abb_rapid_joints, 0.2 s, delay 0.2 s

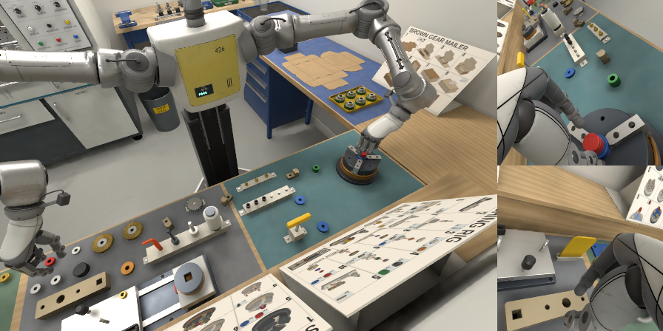R joints 51 112 -71 106 -112 49 -109, 474 -614 170, 0 1 -100, 71 -70 0, 10, tips 16 33 135, 17 71 136, 7 47 81, -11 43 71. L joints 67 82 -77 97 132 -63 -78, 562 390 119, 0 0 -100, 5 100 0, 18, tips 15 -26 134, 17 -75 136, 7 -47 80, -11 -43 71. Torso joints 769. Camera 897 -240 732, -60 27 -75, 47 88 -6
T_ROB_R: MoveAbsJ [51.4,112.2,-70.8,106.3,-112.0,48.7,-108.5], vmax, fine, tool0;
T_ROB_R: g_MoveTo 10.3;
T_ROB_R: Set_thumb [15.6,32.6,134.5];
T_ROB_R: Set_index [16.8,71.2,135.7];
T_ROB_R: Set_middle [6.7,46.9,80.6];
T_ROB_R: Set_ring [-10.9,43.4,71.1];
T_ROB_L: MoveAbsJ [67.2,81.9,-76.6,97.0,131.9,-62.7,-78.0], vmax, fine, tool0;
T_ROB_L: g_MoveTo 18.4;
T_ROB_L: Set_thumb [14.6,-26.3,134.1];
T_ROB_L: Set_index [16.5,-74.7,135.7];
T_ROB_L: Set_middle [6.9,-47.1,79.9];
T_ROB_L: Set_ring [-10.7,-43.4,71.3];
Set_torso [769.3];

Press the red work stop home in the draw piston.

T_ROB_R: g_MoveTo 10.6;
T_ROB_R: Set_thumb [15.7,32.6,134.6];
T_ROB_R: Set_index [16.6,71.6,135.7];
T_ROB_R: Set_middle [6.6,46.8,80.5];
T_ROB_R: Set_ring [-10.9,43.4,71.2];
T_ROB_L: MoveAbsJ [65.6,81.1,-76.6,96.4,131.3,-61.6,-79.0], vmax, fine, tool0;
T_ROB_L: g_MoveTo 18.3;
T_ROB_L: Set_thumb [14.8,-26.4,133.9];
T_ROB_L: Set_index [16.3,-75.3,135.6];
T_ROB_L: Set_middle [6.8,-47.3,79.1];
T_ROB_L: Set_ring [-10.8,-43.5,71.2];
